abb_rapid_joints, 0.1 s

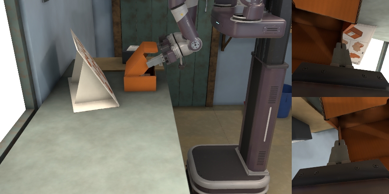R joints -35 27 86 63 38 -62 -1, 477 -43 135, 91 -2 -42, 3 100 3, 2. L joints -10 63 27 117 11 -92 8, 473 160 134, 91 3 -41, -5 100 -4, 2. Torso joints 823. Base. Camera 496 1470 574, 0 -91 -42, -100 1 -1
T_ROB_R: MoveAbsJ [-35.2,26.8,85.7,63.2,37.9,-62.0,-1.3], vmax, fine, tool0;
T_ROB_R: g_MoveTo 1.7;
T_ROB_L: MoveAbsJ [-10.0,63.2,26.5,116.6,11.1,-91.6,7.6], vmax, fine, tool0;
T_ROB_L: g_MoveTo 1.7;
Set_torso [823.0];
Set_base [0.0,0.0,0.0];

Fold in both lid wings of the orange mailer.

T_ROB_R: MoveAbsJ [-35.3,26.9,85.6,63.1,38.0,-62.1,-1.6], vmax, fine, tool0;
T_ROB_R: g_MoveTo 0.0;
T_ROB_L: MoveAbsJ [-9.3,62.8,27.0,117.3,10.2,-92.5,7.4], vmax, fine, tool0;
T_ROB_L: g_MoveTo 20.7;
Set_base [-0.2,0.0,0.0];
